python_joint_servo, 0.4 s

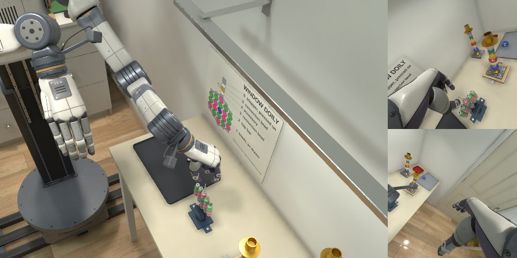R joints 102 2 -81 73 -116 90 -111, 618 91 494, 0 0 -100, 100 0 0, 96, tips 15 -12 123, 21 106 124, 4 106 125, -13 107 122, -28 104 102. L joints 43 18 -14 70 -12 -87 62, 700 387 230, 11 4 -99, -50 -86 -9, 14, tips 15 -26 125, 16 -68 126, 6 -43 74, -10 -40 66, -21 -39 59. Torso joints 847. Camera 1181 33 1095, -57 35 -74, 47 88 6
right.servo_j([1.776, 0.035, -1.417, 1.273, -2.030, 1.564, -1.935])
right.gripper.move(0.096)
right.move_thumb(0.015, -0.012, 0.123)
right.move_index(0.021, 0.106, 0.124)
right.move_middle(0.004, 0.106, 0.125)
right.move_ring(-0.013, 0.107, 0.122)
right.move_little(-0.028, 0.104, 0.102)
left.servo_j([0.754, 0.315, -0.245, 1.221, -0.211, -1.512, 1.089])
left.gripper.move(0.014)
left.move_thumb(0.015, -0.026, 0.125)
left.move_index(0.016, -0.068, 0.126)
left.move_middle(0.006, -0.043, 0.074)
left.move_ring(-0.010, -0.040, 0.066)
left.move_little(-0.021, -0.039, 0.059)
torso.move(0.847)

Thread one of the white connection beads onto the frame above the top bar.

left.gripper.move(0.069)
left.move_thumb(0.015, 0.011, 0.123)
left.move_index(0.015, -0.105, 0.124)
